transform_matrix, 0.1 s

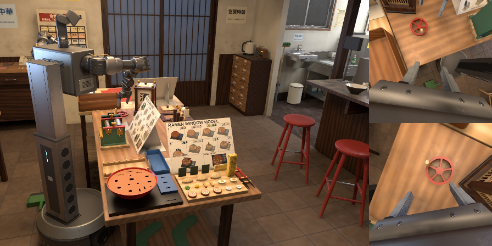R 542 -39 137, 1 31 -95, 100 -6 -1, 91. L 432 213 284, 10 -40 -91, -97 -26 0, 53. Base. Camera -1264 -1582 941, 82 44 -38, 48 -87 4
right matrix: 0.062 0.998 0.010 0.542 0.947 -0.062 0.314 -0.039 0.314 -0.010 -0.949 0.137; gripper: 0.091
left matrix: 0.234 -0.967 0.104 0.432 -0.879 -0.256 -0.403 0.213 0.416 0.003 -0.910 0.284; gripper: 0.053
base: 0.000 0.000 0.000

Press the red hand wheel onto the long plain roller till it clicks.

right matrix: 0.067 0.997 0.023 0.581 0.925 -0.071 0.373 -0.018 0.374 -0.004 -0.928 0.091
left matrix: 0.234 -0.967 0.103 0.433 -0.879 -0.255 -0.403 0.214 0.416 0.004 -0.909 0.284
